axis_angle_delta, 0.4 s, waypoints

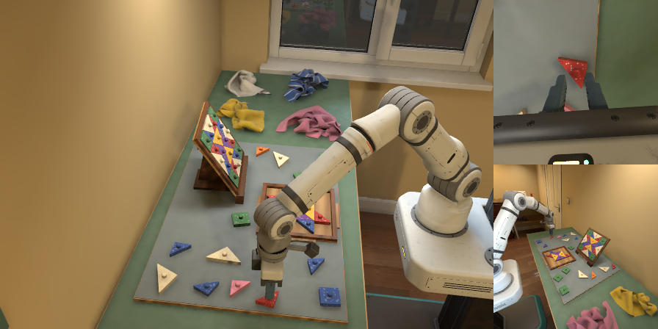R 545 388 63, 0 -1 -100, -8 100 -1, 26. Base. Camera 522 1093 925, 10 -81 -58, -99 -13 2

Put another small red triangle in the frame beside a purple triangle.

position: 0.0 0.0 -2.6; rotation: 0.64 -0.75 0.18 0.1
